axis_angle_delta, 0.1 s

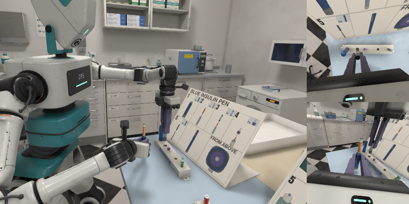R 420 -47 91, 17 93 -32, 98 -18 0, 19. L 507 36 113, 0 0 -100, 56 -83 0, 16. Base. Camera 521 -762 489, -9 95 -30, 99 10 4

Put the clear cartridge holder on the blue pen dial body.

right position: 0.0 0.0 0.1; gripper: 0.0
left position: -1.4 -1.3 4.3; rotation: 0.01 0.08 1.00 6.5; gripper: 1.1
base: 0.0 0.0 0.0
